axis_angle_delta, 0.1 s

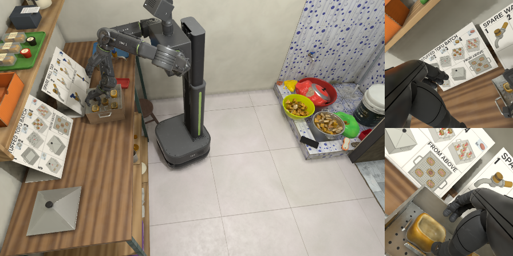R 589 19 111, 20 -5 -98, 95 -21 21, 42, tips 13 12 105, 20 67 106, 6 66 106, -8 34 55, -18 33 50. L 488 144 436, 0 0 -100, -100 0 0, 81, tips 13 10 103, 18 -89 104, 3 -90 105, -11 -90 102, -24 -88 86. Base. Camera 476 1242 1266, -25 -55 -80, -91 42 0

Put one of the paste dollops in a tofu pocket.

right position: -1.1 -5.3 2.8; rotation: 0.17 0.43 0.89 2.3; gripper: 3.4; thumb: 0.0 0.4 0.0; index: 0.0 -0.6 0.0; middle: 0.0 -0.5 0.0; ring: 0.0 0.0 0.0; little: 0.0 0.0 0.0
left position: 0.0 -0.1 0.0; rotation: 1.00 -0.04 0.01 0.2
base: 0.0 0.0 0.0
